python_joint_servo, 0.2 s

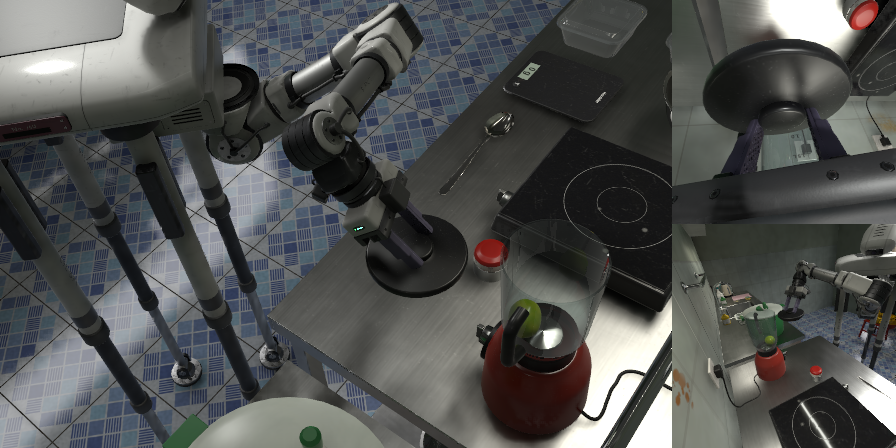R joints 4 120 67 104 91 103 93, 520 -425 316, 54 -23 -81, 39 92 0, 50. Torso joints 628. Camera 433 -1094 1167, -2 65 -76, 99 -10 -12
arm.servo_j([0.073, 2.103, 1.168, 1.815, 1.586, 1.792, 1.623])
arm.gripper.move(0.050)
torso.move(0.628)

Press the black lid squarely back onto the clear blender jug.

arm.servo_j([0.113, 2.126, 1.117, 1.653, 1.598, 1.833, 1.783])
arm.gripper.move(0.040)
